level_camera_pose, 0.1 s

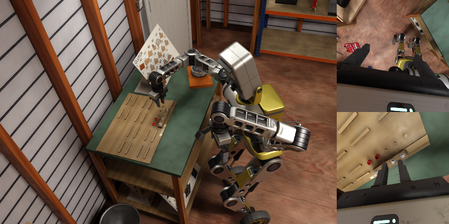R -187 1416 1324, 2 100 0, 66 -1 75, 25. L 93 1060 737, 0 100 0, -24 0 97, 110. Base. Camera 1527, -7 75 66, 100 10 0
R453854581502600500566499575025 L523765434500600500476500597110 B500500500

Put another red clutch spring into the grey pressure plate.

R447858574501600500565499576025
